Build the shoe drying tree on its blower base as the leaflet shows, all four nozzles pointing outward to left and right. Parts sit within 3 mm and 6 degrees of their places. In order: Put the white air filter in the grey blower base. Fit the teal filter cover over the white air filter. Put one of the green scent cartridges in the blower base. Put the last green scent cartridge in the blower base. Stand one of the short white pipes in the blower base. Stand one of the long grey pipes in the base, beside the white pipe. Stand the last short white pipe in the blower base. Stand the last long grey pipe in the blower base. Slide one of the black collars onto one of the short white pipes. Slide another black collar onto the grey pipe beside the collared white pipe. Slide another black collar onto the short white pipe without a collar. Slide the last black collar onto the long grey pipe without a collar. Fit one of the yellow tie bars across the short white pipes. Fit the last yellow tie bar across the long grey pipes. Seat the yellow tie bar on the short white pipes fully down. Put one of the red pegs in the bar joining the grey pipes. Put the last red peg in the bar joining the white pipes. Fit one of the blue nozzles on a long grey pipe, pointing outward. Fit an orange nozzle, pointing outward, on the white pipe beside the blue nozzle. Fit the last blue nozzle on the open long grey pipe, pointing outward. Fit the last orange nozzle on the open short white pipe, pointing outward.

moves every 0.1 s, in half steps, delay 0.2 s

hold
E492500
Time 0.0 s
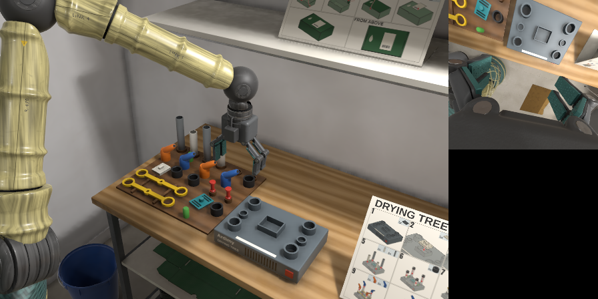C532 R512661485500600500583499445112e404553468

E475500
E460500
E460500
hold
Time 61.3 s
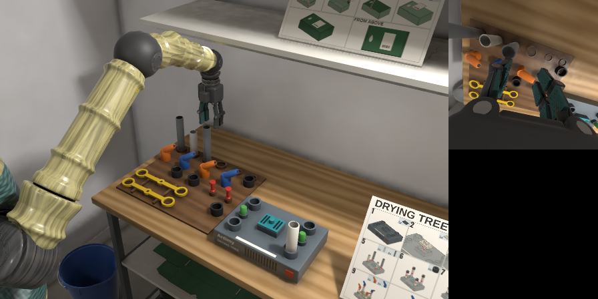C532 R486692605501600499584499445052e448593499

R488516526
R495516512
R499516502
R498510499
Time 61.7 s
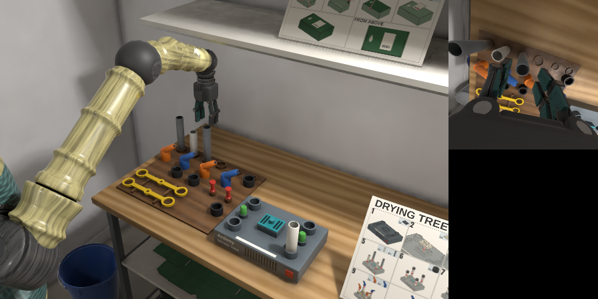C532 R483695612501600500584499445052e447599505

R498504499
R500500500
hold
hold
hold
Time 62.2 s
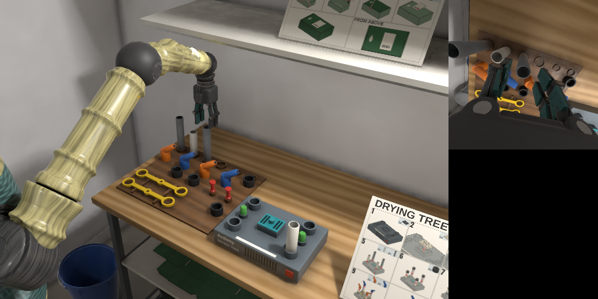C532 R483697612501600500584499445052e447599505

R498508499
R498520499
R500540500
R500554500498500499500
R498560499
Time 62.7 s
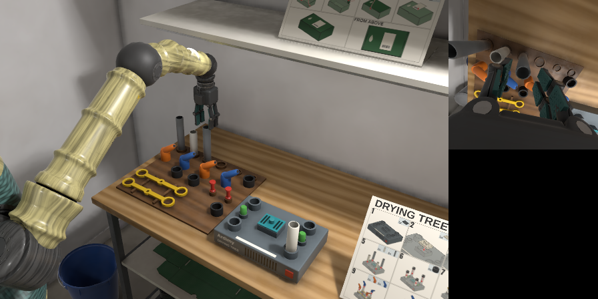C532 R483700612501600500584499445052e448601506

R498554499
R500536500
R501522498
hold
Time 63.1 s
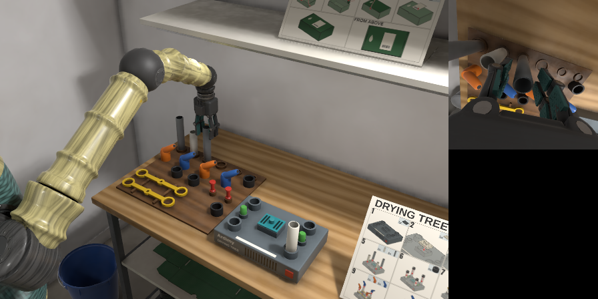C532 R483712612501600499584499445052e448606509

hold
hold
hold
hold
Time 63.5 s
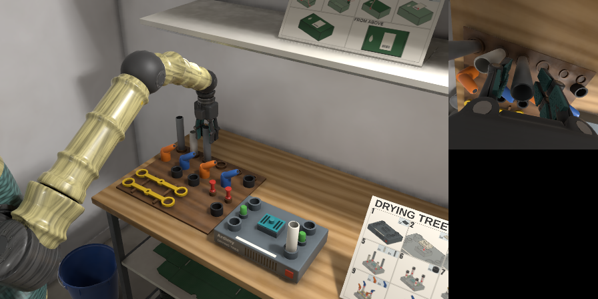C532 R483714612501600499584499445052e448606509

R499500502500500500465
hold
hold
hold
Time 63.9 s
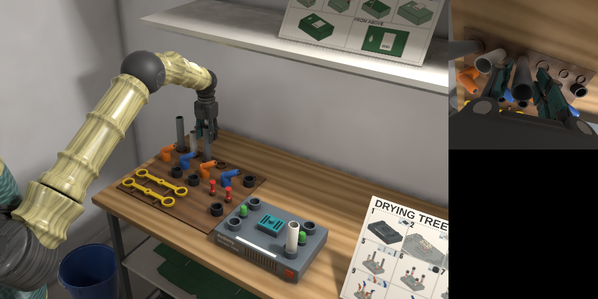C532 R483714612501600499584499445029e448606509

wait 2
R498494499
R498484499
R503472497
R508466494
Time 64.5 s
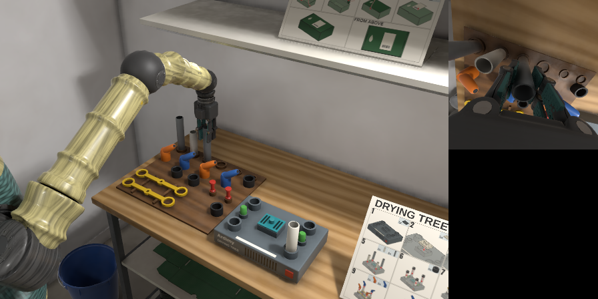C532 R483713612501600499584499445028e448605508

R523466483
R543466466
R563464449
R582464433
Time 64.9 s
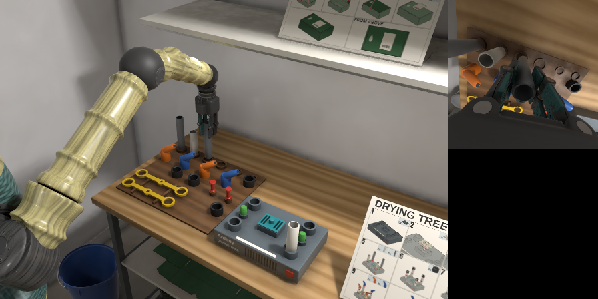C532 R487706609501600499584498445028e450601504

R591466423
R592468416500500500500e555466434
R591470410
R591472407
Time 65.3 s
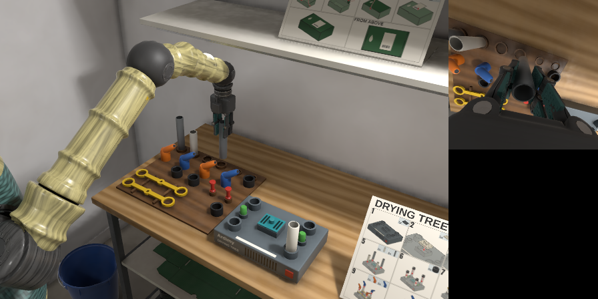C532 R505699594501600500584499445028e460593492

R587476406
R585478402
R581478398
R579478397
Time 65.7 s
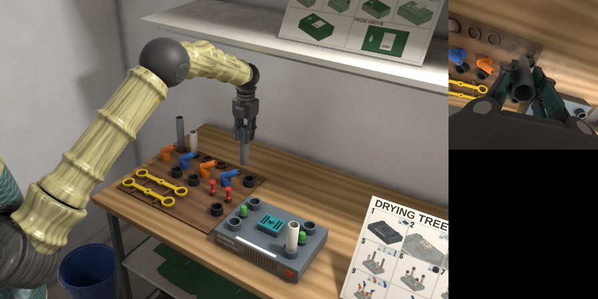C532 R524694574501600500584499445028e470587476

R575480395e538480422
R571484394e537482418
R566484390
R564486386
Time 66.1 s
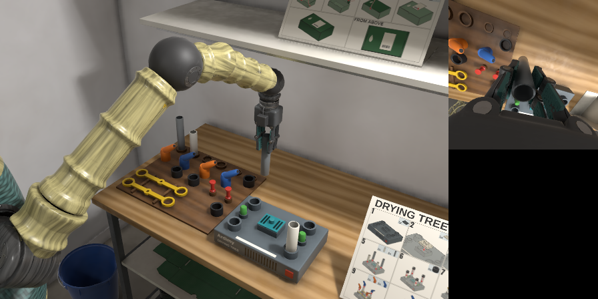C532 R541689551501600500583499445028e479582459

R561486384
R557490385
R551494386
R546498389
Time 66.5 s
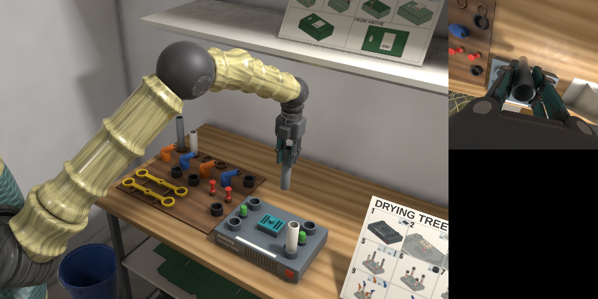C532 R555687526501600500584499445028e484579441

R538502401e516498427
R531506418
R521512439
R513518461
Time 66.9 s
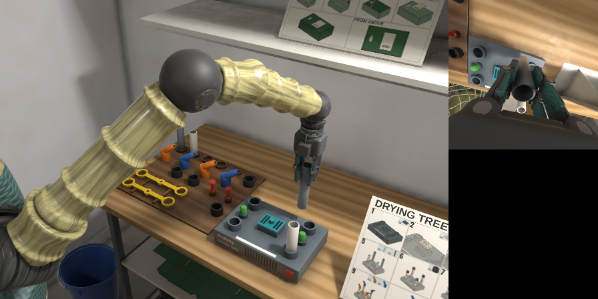C532 R565687503501600500584499445028e488578425

R506520481
R500520494
R498514499
hold
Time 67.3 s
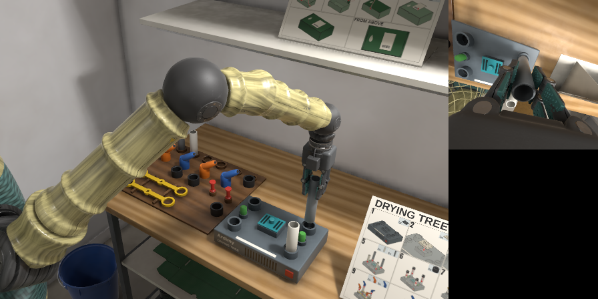C532 R568691496501600499584499445028e490579422

hold
hold
hold
hold
R497502503
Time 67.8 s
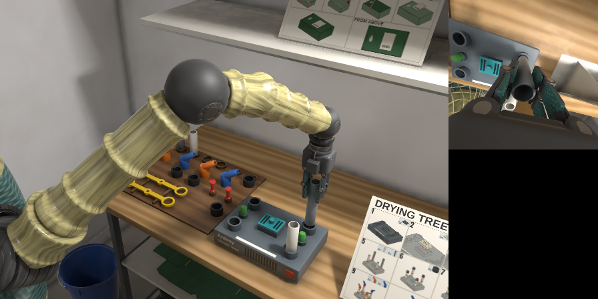C532 R568693495501600499583499445028e490580422

R497506503
R497510503500500497500
R499510502
R497508500
R497508500
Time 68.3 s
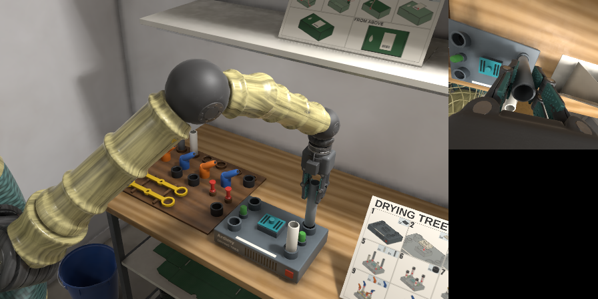C532 R568695496502600499584498445028e490580424

R500510500
R500512500
R499514502
R499516502
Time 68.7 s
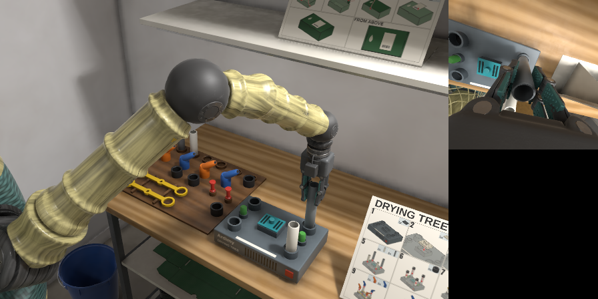C532 R568696496502600499583498445028e490580424

R500518500
R500520500
R500522500
R500522500
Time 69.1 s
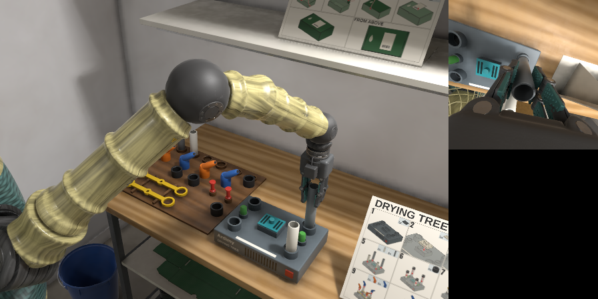C532 R567698496502600499583497445028e491581425

R499520502
R499520502
R500522500
R500522500
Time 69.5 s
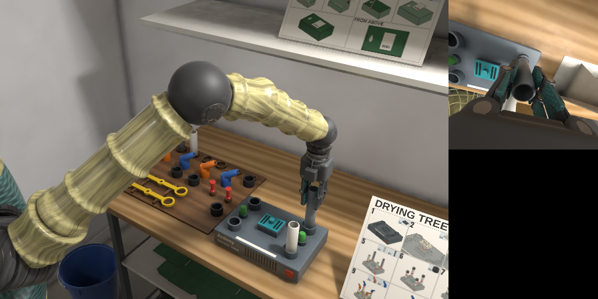C532 R568700496502600499583497445028e491582425

R502500501500500500500
R500500500
hold
R497500500500500500500
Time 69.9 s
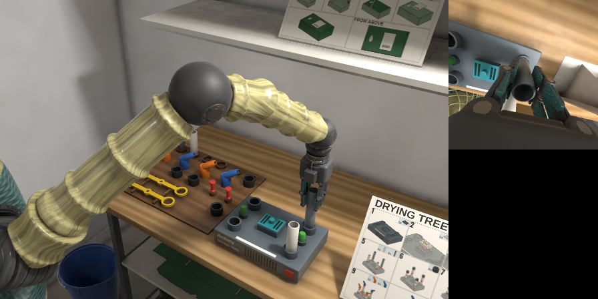C532 R568701496502600499584498445028e492582425

hold
hold
R497500500500500500524
hold
hold
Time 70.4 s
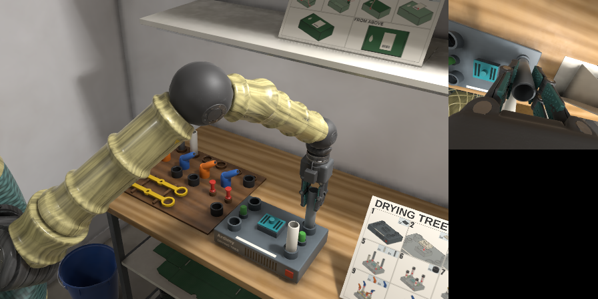C532 R568701496502600499584498445028e491582425

hold
hold
R498494499
R498482499
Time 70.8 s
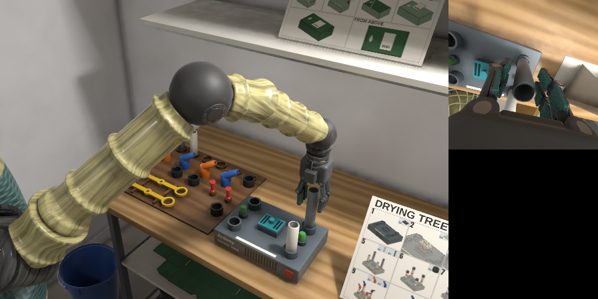C532 R568701496502600499584498445052e492582425

R499464502
R499444502
R497438500
R497442500
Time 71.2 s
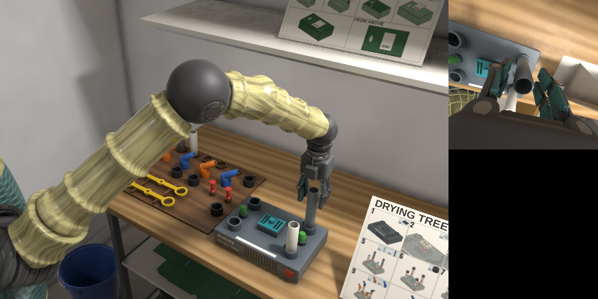C532 R568694496502600499583498445052e489579424

R495454506
R487468518
R471480536
R456484554
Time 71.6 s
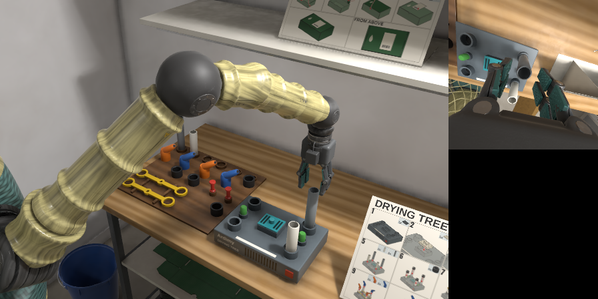C532 R566684497502600499583498445052e486575423

R439490574e482490540
R427496590e477492551
R423500598500500503500e472492563
R419502602e469492569
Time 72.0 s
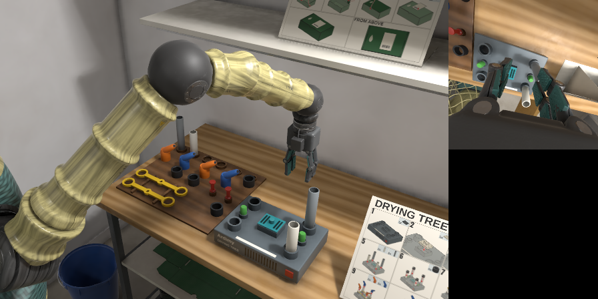C532 R554682513502600499583497445052e481573432

R418506604e468496570
R418508601e465500571
R419510599e465504571
R419510602e465506571
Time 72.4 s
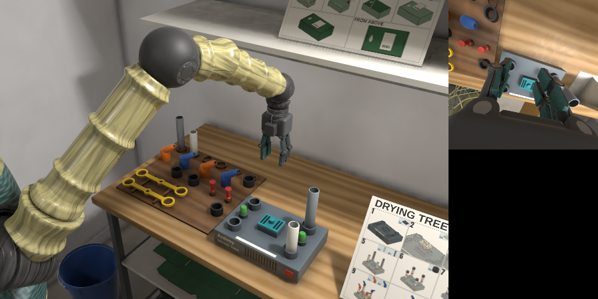C532 R537684534501600499584498445052e474572448

R419512602e467510572
R421512601e465514571
R421516601
R422516599
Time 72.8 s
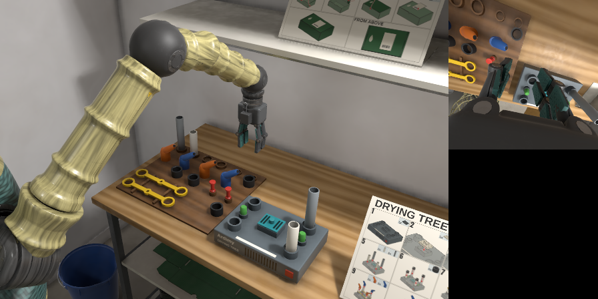C532 R520686557501600499583498445052e466574464

R420518598
R419518599
R421518601
R422522599
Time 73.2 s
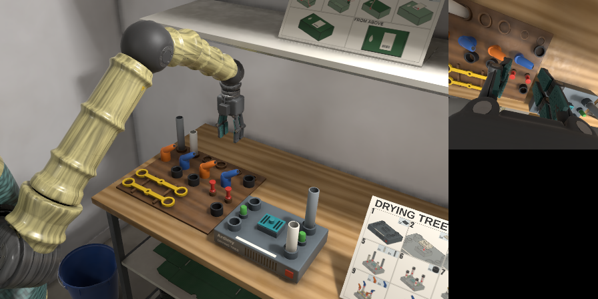C532 R502690579501600499584498445052e457580481

R422524599
R422524599
R426526595e468552565
R428530589
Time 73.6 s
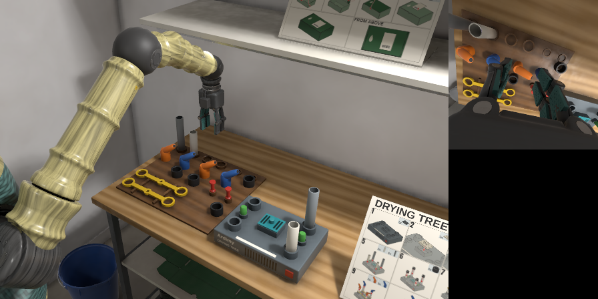C532 R485695601501600499584498445052e447590498

R437530578
R449530565
R462528547
R478528529
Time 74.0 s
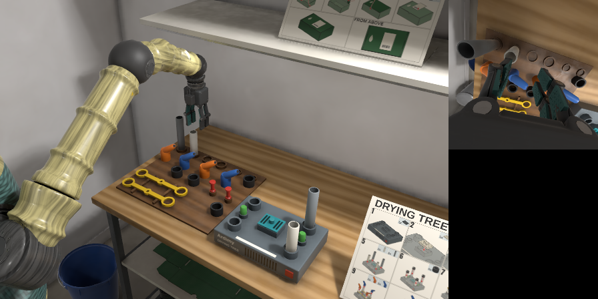C532 R472701618501600499584498445052e440602510

R491526513
R496522505
R499514502
hold
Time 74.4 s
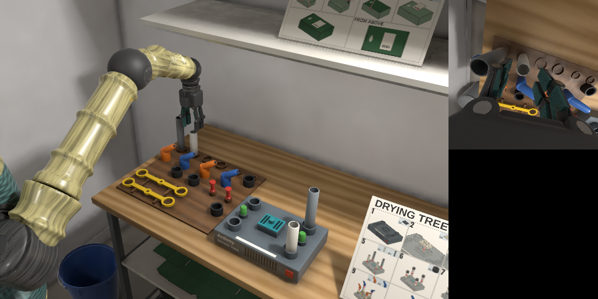C532 R468707622501600499584498445052e439607514

hold
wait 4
R501500498
hold
hold
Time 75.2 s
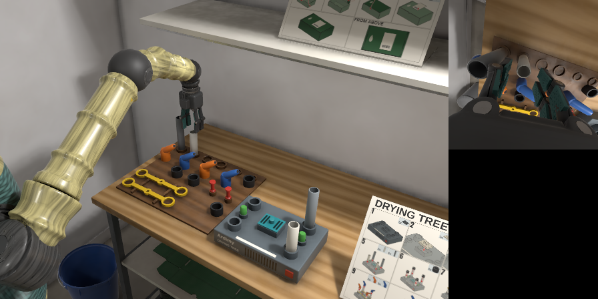C532 R468708622501600500584499445052e439607514

R498502499
R500510500
R500522500
R502540501
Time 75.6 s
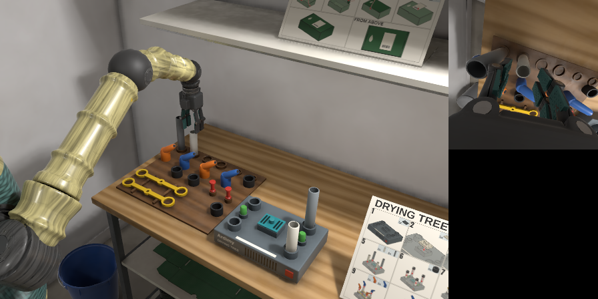C532 R469709622501600500584499445052e439607514

R500552500502500501500
R500546500
R500526500
R500510500
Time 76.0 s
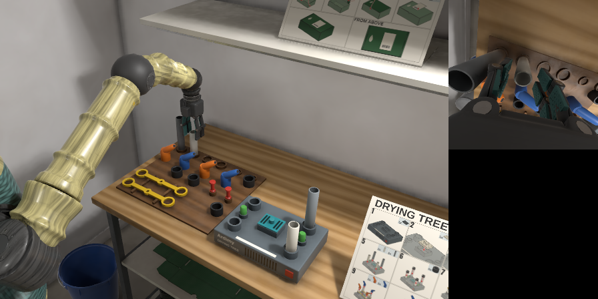C532 R469718622501600500584499445052e440612516

hold
hold
hold
hold
R498500499500500500465
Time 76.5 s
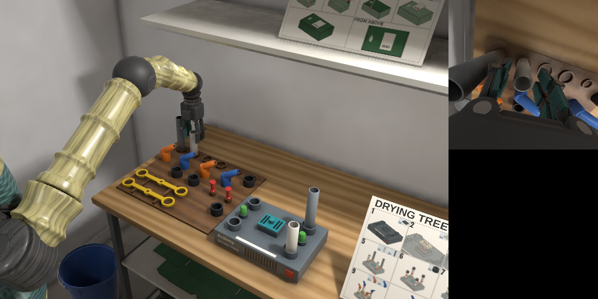C532 R469720622501600500584499445052e440612516

hold
hold
hold
hold
hold
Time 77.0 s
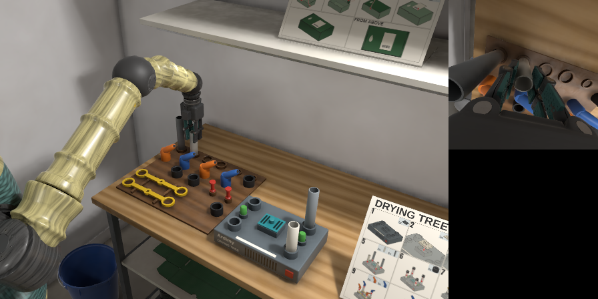C532 R469720622501600500584499445028e440612516

R500496500
R500488500
R500476500
R500454497
R502432489
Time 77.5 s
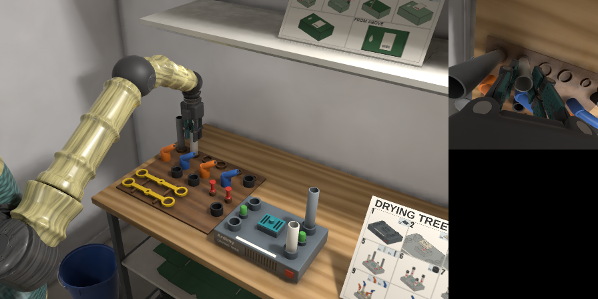C532 R469718622501600500584499445028e440611516

R509416471
R516410451
R525414426
R530422404
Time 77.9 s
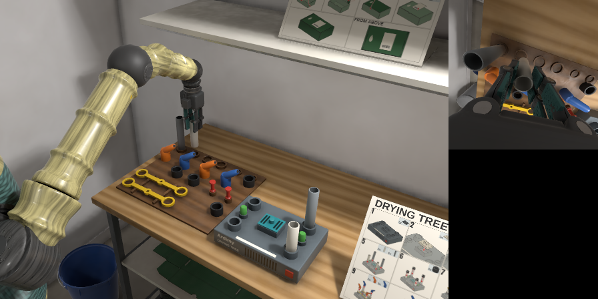C532 R471701616501600501584499445028e440599508

R535436390e522412411
R538448382e525420408
R540462381e523428409
R541470379e522434408
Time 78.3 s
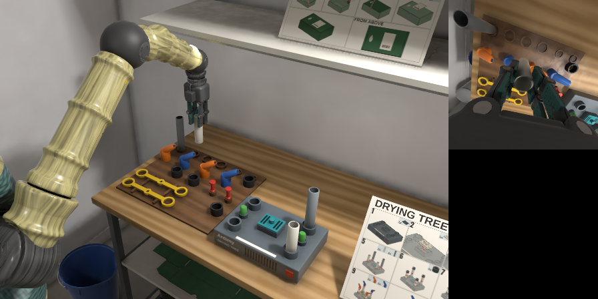C532 R478687593501600501584500445028e444579489

R541478377e522444408
R541484374e520450406
R542490372e522454408
R544494374e522460408
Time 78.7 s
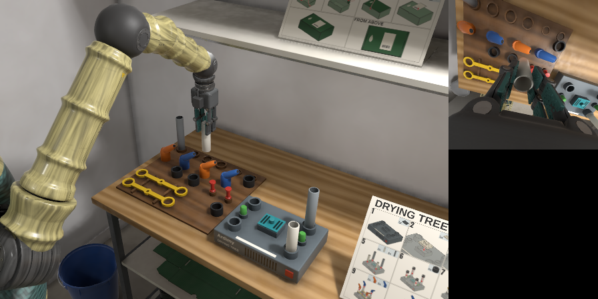C532 R487682567501600501584500445028e449566469

R544500374e521468409
R544506374e519474411
R542510375e519478414
R542514375e520482416
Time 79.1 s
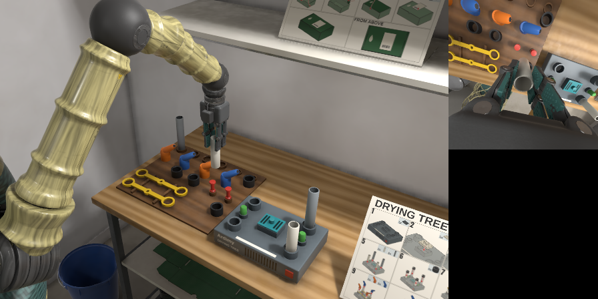C532 R496682540501600501584500445028e453558448

R542522378e520488419
R540528384e520494428
R534536397e519500442
R527540417e518504460
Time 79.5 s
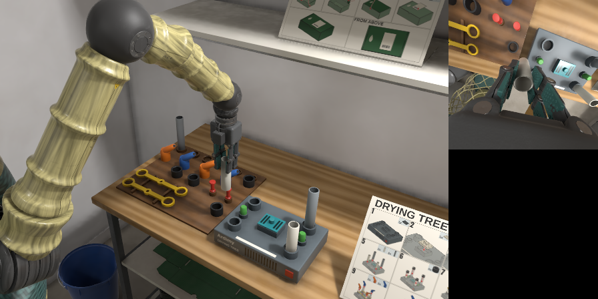C532 R505686513500600501584500445028e458555430

R519546445e519508482
R512544468e517510502
R505536485498500499500e512508510
R500522497e508506509
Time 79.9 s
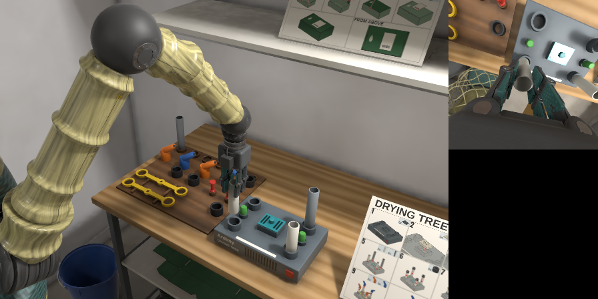C532 R509696500500600500584500445028e462557424

R498510499
hold
hold
R499500502
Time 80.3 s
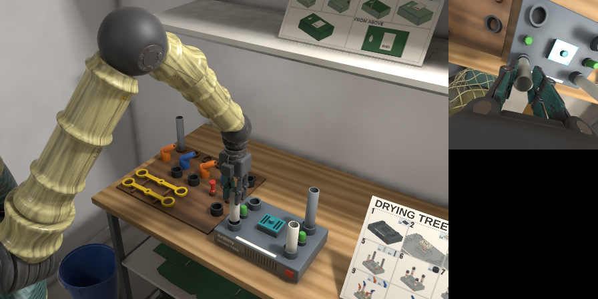C532 R510699499501600500584499445028e463558426

hold
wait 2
R500500500
R502506501
R500510503
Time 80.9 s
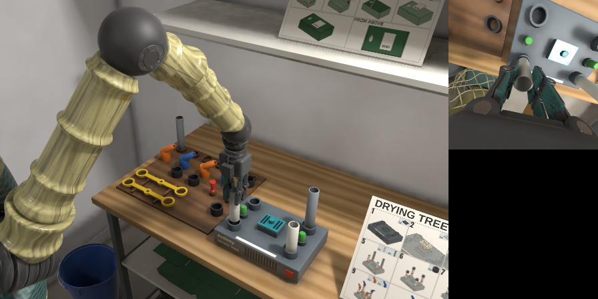C532 R510699499501600500584499445028e464558426

R499510502
R500510500
R498510499
R498510499
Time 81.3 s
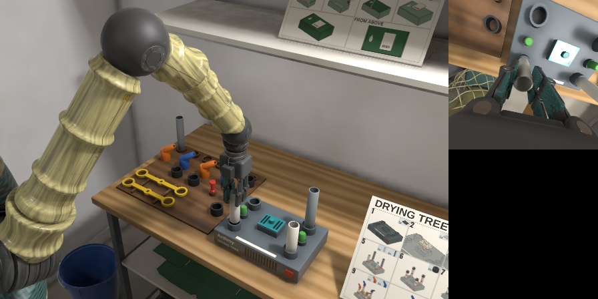C532 R510701500501600500584499445028e465559427

R499512502
R499514502
R500516500
R500516500
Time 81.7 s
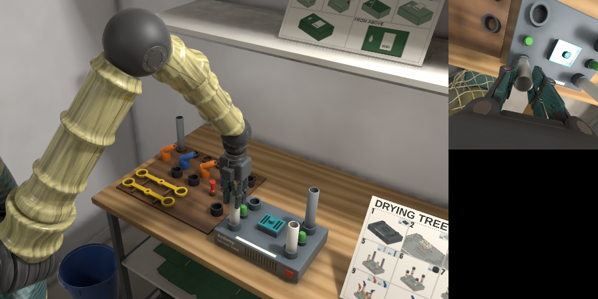C532 R510703500501600500584499445028e465560429

R500518500
R500520500
R500520500
R500518500
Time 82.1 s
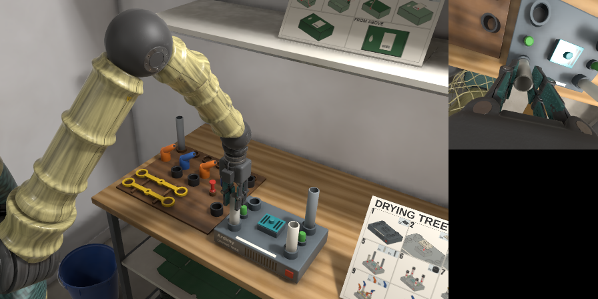C532 R510705500501600500584499445028e466560430

R500518500
R500520500
R500520500
R500500500
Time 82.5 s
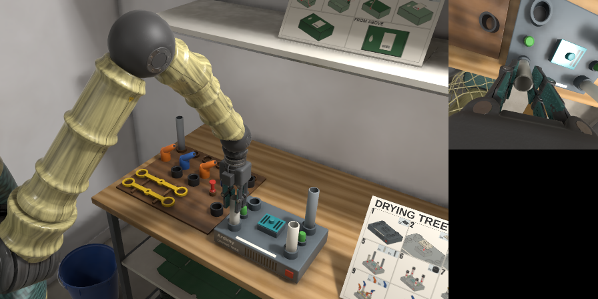C532 R510707500501600500584499445028e467561431

hold
hold
hold
hold
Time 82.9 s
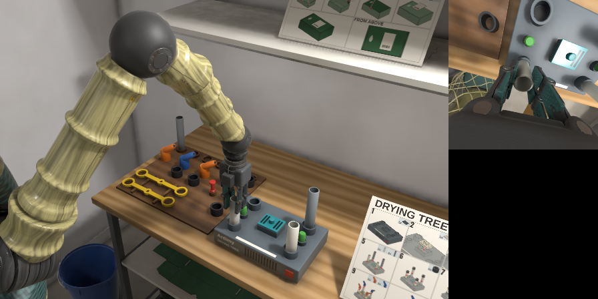C532 R510707500500600500584500445028e467561431

hold
R499500502500500500524
hold
hold
hold
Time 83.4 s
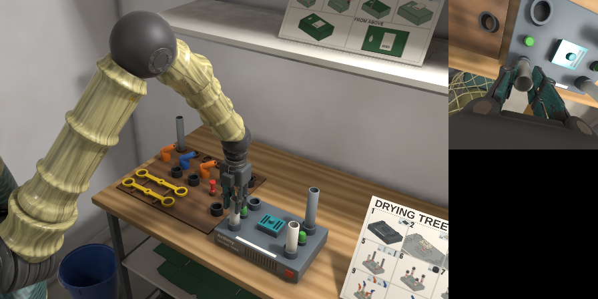C532 R510707500501600500584500445033e467561431

hold
R498492499
R500480500
R500464500
